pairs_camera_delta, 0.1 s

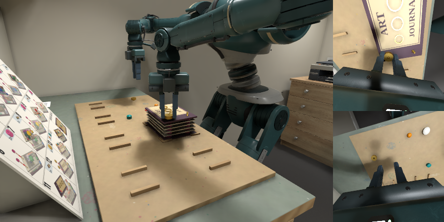R -137 -160 944, 0 95 33, 45 29 -85, 30. L 7 8 613, 1 95 33, 100 -2 3, 23. Base. Camera 1097, -1 -95 -32

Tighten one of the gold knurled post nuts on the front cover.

R: position x=+0 y=+0 z=+0 | L: position x=+0 y=+0 z=+0 rotation rx=+0.1 ry=+24.6 rz=+8.4 grip=-9 | base forward=+0 left=+0 turn_left=+0.0
